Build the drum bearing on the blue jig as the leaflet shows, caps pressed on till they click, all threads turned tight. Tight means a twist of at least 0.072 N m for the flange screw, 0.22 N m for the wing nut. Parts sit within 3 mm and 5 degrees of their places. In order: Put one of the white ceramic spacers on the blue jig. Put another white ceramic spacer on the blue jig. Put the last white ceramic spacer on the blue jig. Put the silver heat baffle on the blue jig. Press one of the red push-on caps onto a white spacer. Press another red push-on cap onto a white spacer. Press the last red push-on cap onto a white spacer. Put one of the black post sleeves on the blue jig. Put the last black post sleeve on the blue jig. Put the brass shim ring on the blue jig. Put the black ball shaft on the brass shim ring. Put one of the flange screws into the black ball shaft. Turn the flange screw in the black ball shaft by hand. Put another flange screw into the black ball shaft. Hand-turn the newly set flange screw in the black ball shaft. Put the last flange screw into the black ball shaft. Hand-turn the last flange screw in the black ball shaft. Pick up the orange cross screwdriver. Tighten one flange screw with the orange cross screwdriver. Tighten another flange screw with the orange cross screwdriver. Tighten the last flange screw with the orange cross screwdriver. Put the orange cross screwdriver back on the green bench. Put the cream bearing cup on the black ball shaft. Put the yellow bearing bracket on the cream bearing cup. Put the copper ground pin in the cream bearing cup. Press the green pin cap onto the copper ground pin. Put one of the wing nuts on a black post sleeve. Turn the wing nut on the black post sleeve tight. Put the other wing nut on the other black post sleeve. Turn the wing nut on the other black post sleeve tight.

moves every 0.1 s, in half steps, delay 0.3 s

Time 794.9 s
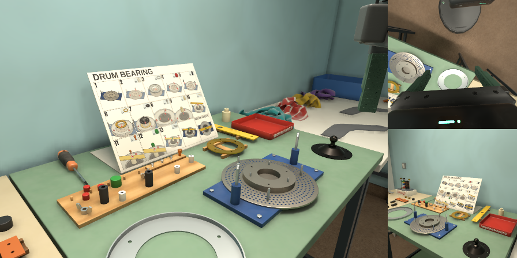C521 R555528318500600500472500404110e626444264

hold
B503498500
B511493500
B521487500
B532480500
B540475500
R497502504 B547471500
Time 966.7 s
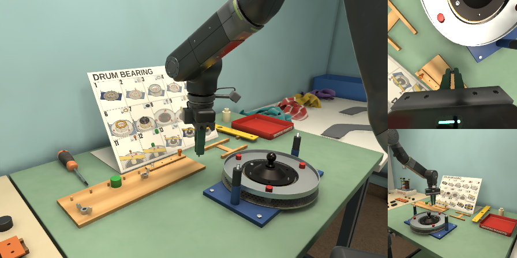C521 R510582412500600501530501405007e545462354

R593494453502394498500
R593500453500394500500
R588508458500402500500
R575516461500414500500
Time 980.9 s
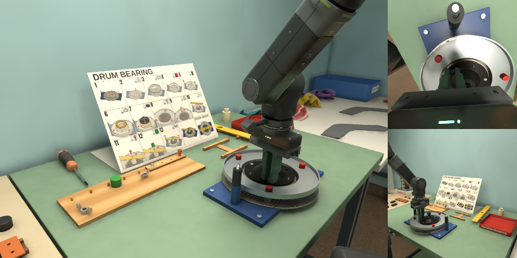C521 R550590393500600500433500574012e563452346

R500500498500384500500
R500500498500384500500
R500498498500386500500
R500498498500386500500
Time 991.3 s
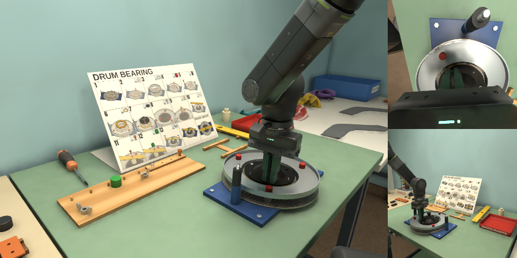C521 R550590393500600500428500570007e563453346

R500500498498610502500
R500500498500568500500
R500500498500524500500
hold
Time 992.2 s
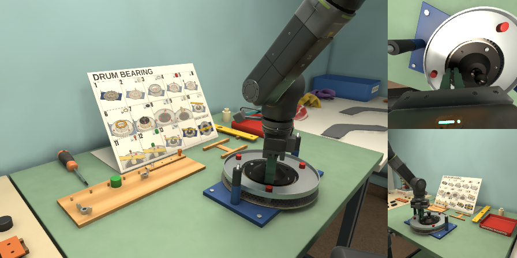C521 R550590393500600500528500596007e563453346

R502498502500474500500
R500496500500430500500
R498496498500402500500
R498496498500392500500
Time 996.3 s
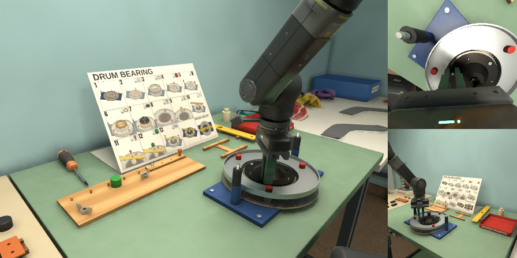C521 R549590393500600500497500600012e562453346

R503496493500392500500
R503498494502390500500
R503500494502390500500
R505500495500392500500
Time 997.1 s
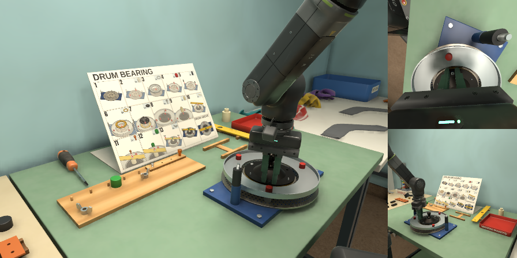C521 R550590391500600500404500527012e563452345

R504500501500392500500
R504500501500416500487
R502500500500460500500
R500500500500490500500
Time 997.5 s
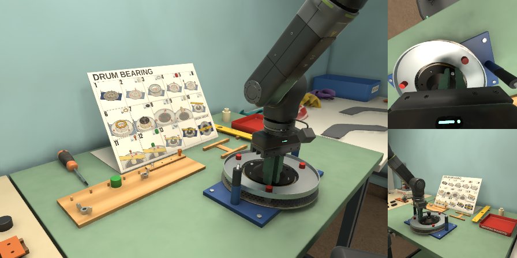C521 R551591391500600500415500447012e563452346

hold
hold
hold
R498500500500524500500
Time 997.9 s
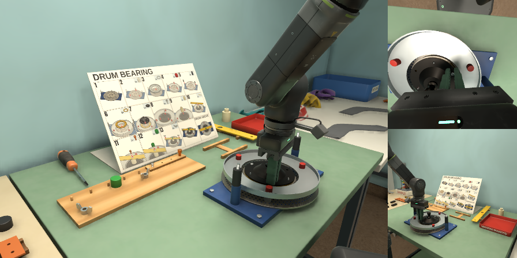C521 R552590392500600500441500419007e564452346

R496500497500566500500
R494500497502596500500
R494500499502606500500
R494500499500608500500
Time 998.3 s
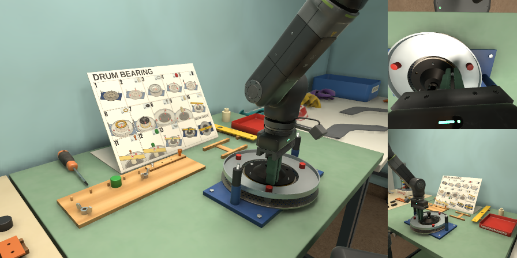C521 R552590391500600500430500428007e563452346

R494500501500608500500
R496500501502606500500
R495500503502606500500
R497500504502608500500
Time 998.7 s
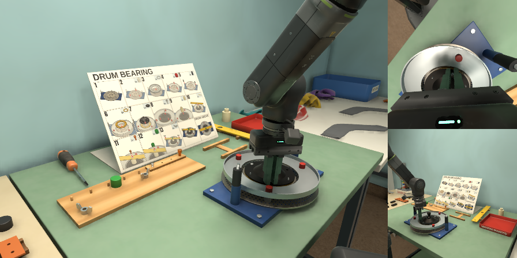C521 R550591391500600500400500499007e563452345

R497500504500608500500
R499500506500608500500
R499500506500608500500
R501500504502582498510
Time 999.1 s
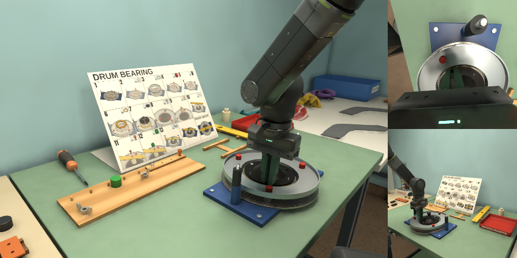C521 R549591391500600500429500571007e562453345

R502500500502540498505
hold
R502500498500502500500
R502500502500478500500
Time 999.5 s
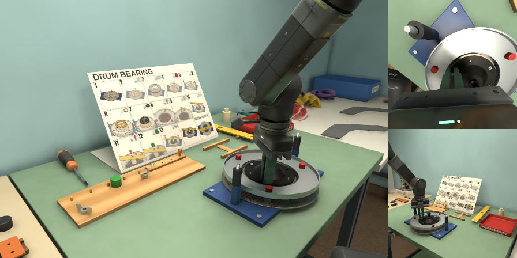C521 R549591392500600500488500599007e562453346

R504498501500436500500
R503496494500406500500
R503496493502398500500
R503498494502398500500
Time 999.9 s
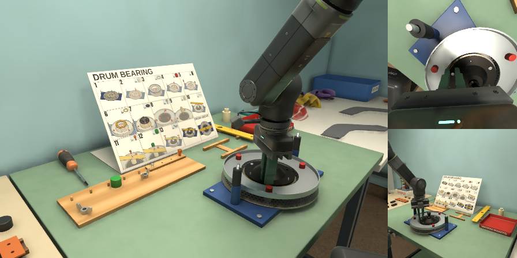C521 R549590392500600500476500597012e562453346

R505500497500398500500
R505500497498398500500
R505500497500398500500
R505502497500398500500
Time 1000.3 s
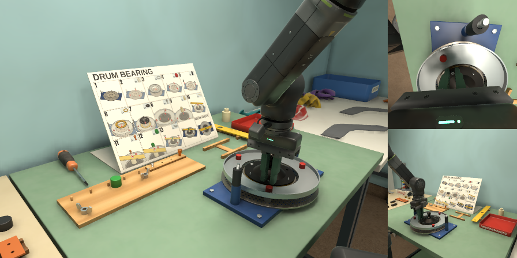C521 R550590392500600501415500553012e563452345

R506502499500398500500
R506502501500398500500
R506500501500398500500
R504500501500420500488
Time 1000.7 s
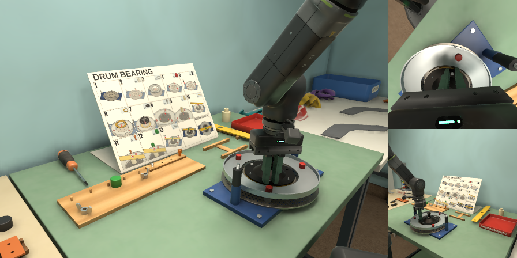C521 R551591391500600500402500479012e563452345

R500500500502462500500
hold
R498500500500500500500
hold
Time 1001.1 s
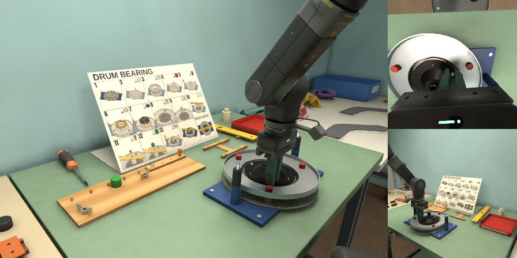C521 R552591391500600500435500424012e563452346

hold
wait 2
R496500499500542500500
R494500497502584500500
R494500497502600500500
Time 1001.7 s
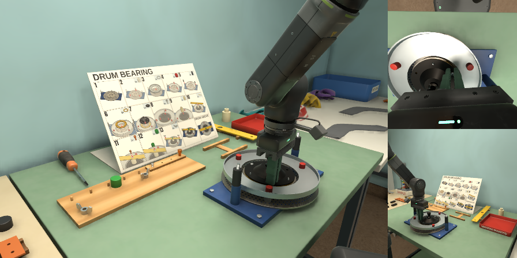C521 R552591392500600500436500423007e563452346

R494500499500602500500
R494500499500602500500
R496500501502600500500
R496500501502600500500
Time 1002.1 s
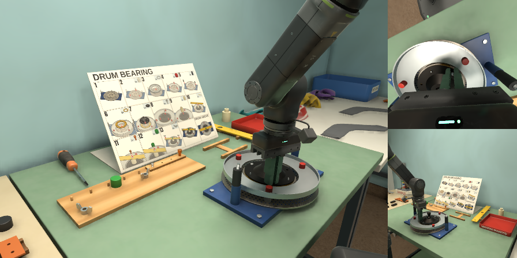C521 R551591391500600500407500463007e563452345

R495500503500600500500
R497500504500600500500
R497500504502600500500
R499500504502600500500
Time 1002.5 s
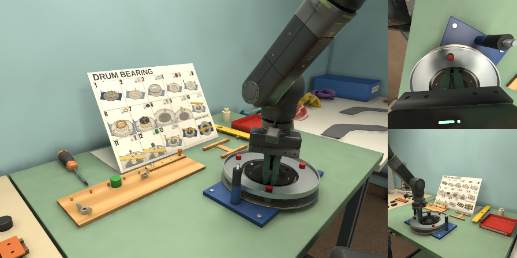C521 R550591391500600500407500537007e563453345

R499500504500592500510
R502500502500558500505
hold
hold
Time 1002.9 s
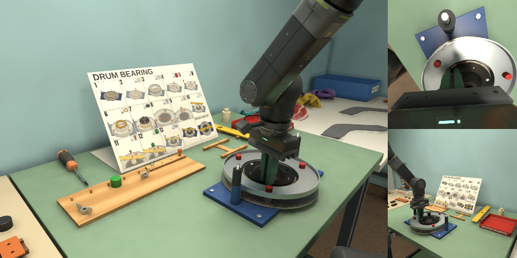C521 R549591392500600500458500591007e562453346

hold
hold
hold
hold
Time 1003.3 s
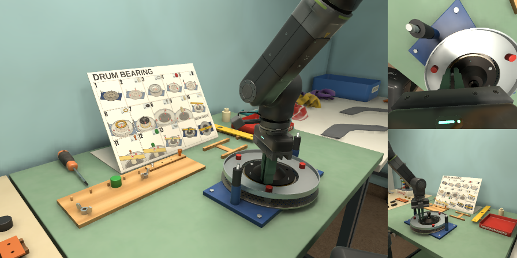C521 R549591392500600500483500599007e562453346

R502500500500492498500
R502498498500452498500
R503496494502408500500
R505496493500388500500
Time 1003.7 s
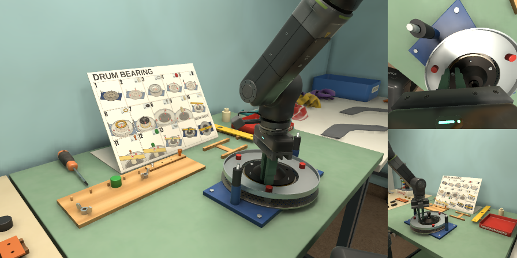C521 R549591392499600500483500598012e562453346

R505498493500384500500
R505500497500384500500
R505502497500384500500
R507502497500384500500
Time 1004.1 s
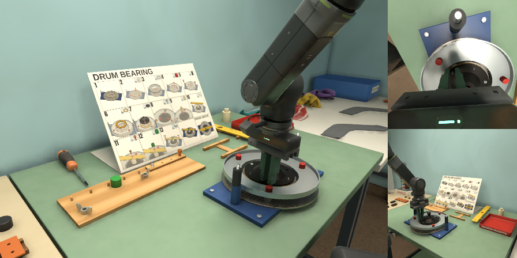C521 R550590392500600500432500573012e563452345

R506502499500384500500
R506500501500384500500
R506500501500394500488
R504500499500434500500
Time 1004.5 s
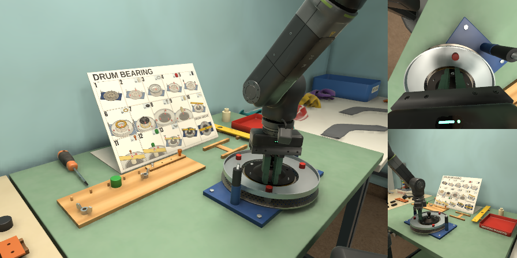C521 R551591391500600500400500494012e563452345

R500500500500476500500
hold
hold
hold
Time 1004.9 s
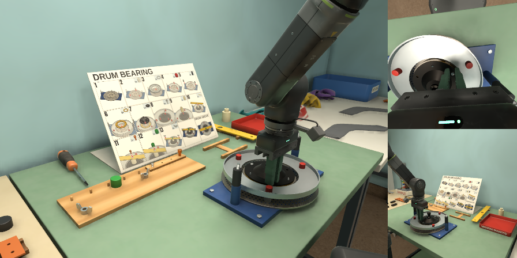C521 R552591391500600500429500429012e563452346

R498500500502508500500
R496500499502548500500
R494500497500590500500
R494500499500610500500
R494500499500614500500
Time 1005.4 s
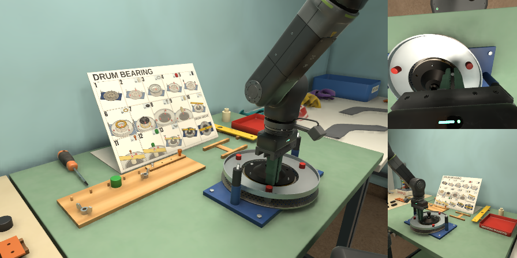C521 R552591391500600500429500429007e563452346

R494500501500614500500
R495500503502614500500
R495500503502614500500
R497500504500614500500
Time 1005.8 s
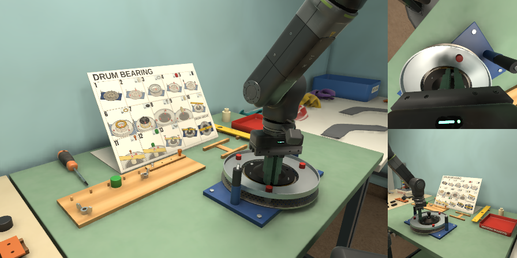C521 R550591391500600500400500497007e563452346

R497500506500614500500
R499500506500606498510
R502500502500566498505
R502500500502524500500
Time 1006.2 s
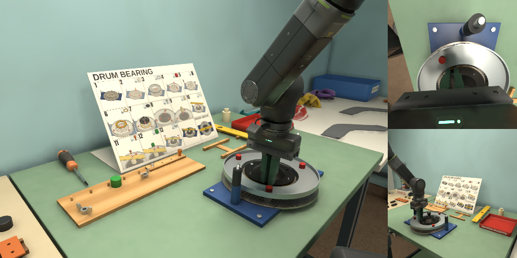C521 R549591391500600500432500573007e562453346

R502500500502506500500
hold
hold
R502500498500494500500
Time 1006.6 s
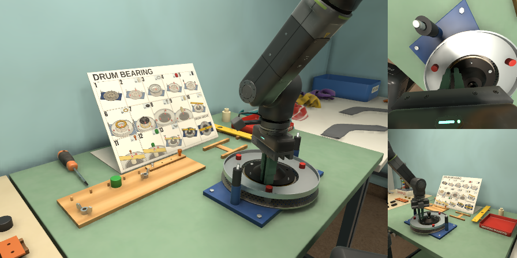C521 R549591392500600500475500597007e562453346

R503498496500456500500
R505496495500414498500
R503496494500396498500
R503498494500392500500
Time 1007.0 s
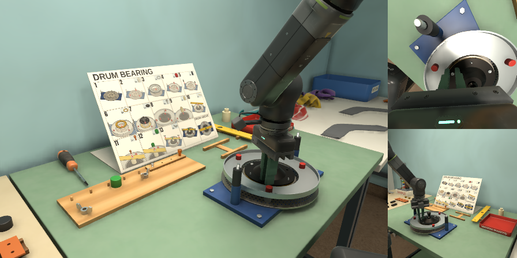C521 R549591392499600500470500595012e562453346

R505500495500392500500
R507502497500392500500
R507502497500392500500
R506502499500392500500
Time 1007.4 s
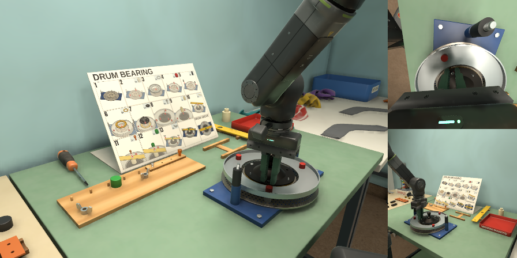C521 R550590391500600500411500546012e563452345

R504500501500392500500
R504500501500398500487
R504500499500436500500
hold
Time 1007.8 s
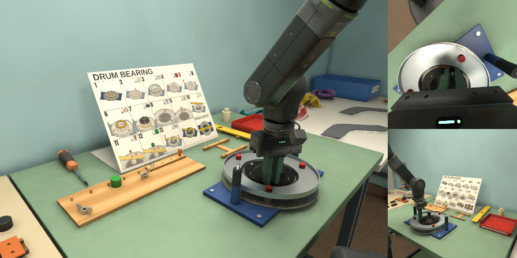C521 R551591391500600500406500466012e563452346

hold
R500500498500508500500
R498500498500544500500
R496500497500582500500
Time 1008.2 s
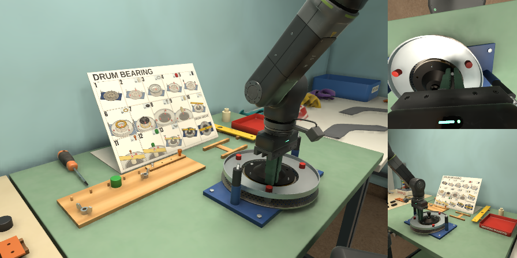C521 R551591392500600500426500433007e563452346

R494500497500600500500
R494500499500604500500
R494500499500604500500
R496500499500604500500
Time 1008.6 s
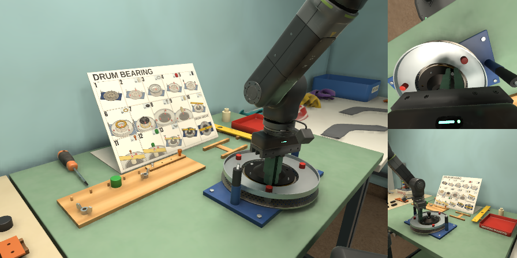C521 R551591391500600500405500469007e563452346

R496500499500604500500
R496500501500604500500
R496500501502604500500
R498500502502598500500
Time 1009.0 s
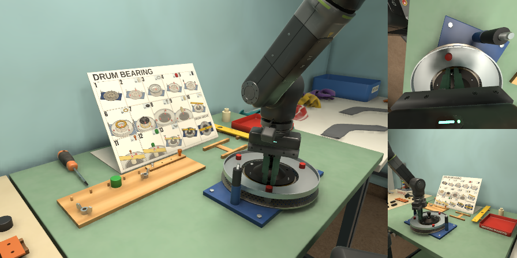C521 R550591391500600500411500546007e562453346

R498498502500560500500
R500498500500520500500
hold
hold
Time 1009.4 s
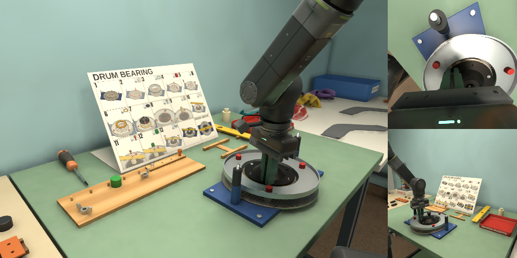C521 R549591392500600500464500593007e562453346

R500498498500500500510
R500498498500500500505
hold
hold
R497496504
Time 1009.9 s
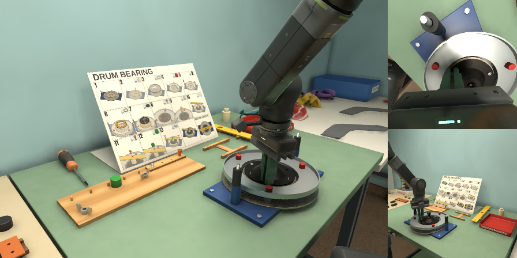C521 R549591392500600500467500594007e562453346

R491478504500492500500
R476454508500480500506
R446446518500456500500
R415452530500434500500
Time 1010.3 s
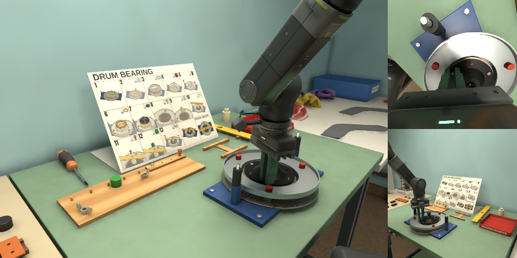C521 R549590392500600500466500594012e562453346

R395468539500420500500
R388482542500414500500
R386490541500412502500
R386496541500412502500
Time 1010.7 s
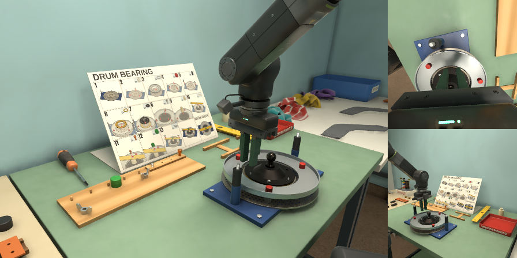C521 R534579398500600500433500574018e562451342

R388504542500412500500
R388510542500412500500
R388516542500412502500
R392522540500414502500
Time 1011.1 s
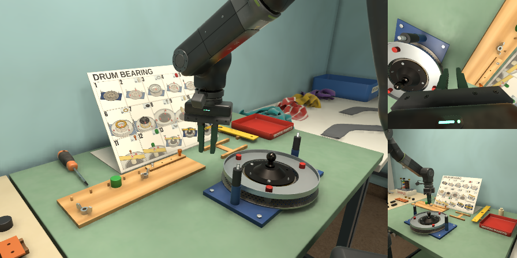C521 R509578407501600500401501517018e549458348

R404530534500424502500
R419536529502436502500
R448536518502456502500
R476532508500478500500
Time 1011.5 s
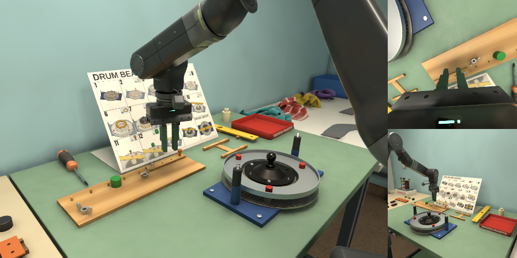C521 R485582417501600500412500453018e534469356

R493522503
R500514500502498502500
R502506498502500502500
hold
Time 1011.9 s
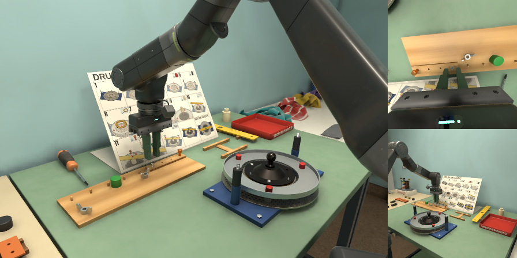C521 R475590421501600499428500430018e524480361

R501498496
hold
hold
hold
R502498498
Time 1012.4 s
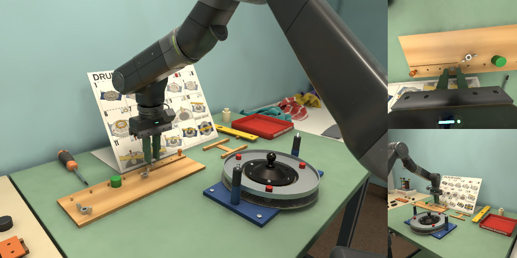C521 R475592421500600500428500430018e524481361

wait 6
R503512496
R503524496500500500482
R502518498
hold
hold
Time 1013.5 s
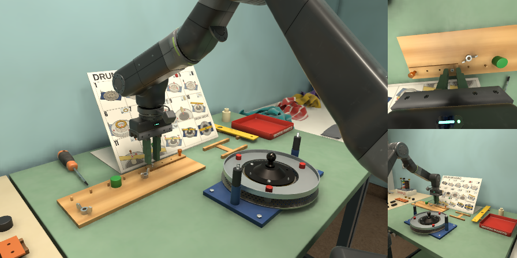C521 R475594421500600500428500430018e523481362

hold
hold
R500494498
R502472498
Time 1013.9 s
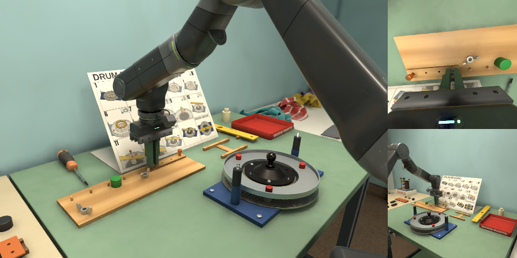C521 R475595421500600500428500430007e523482362

R507446497500496500500
R530426493500478500500
R559422491500456500500
R586430488500436500500
R605442485500422500500
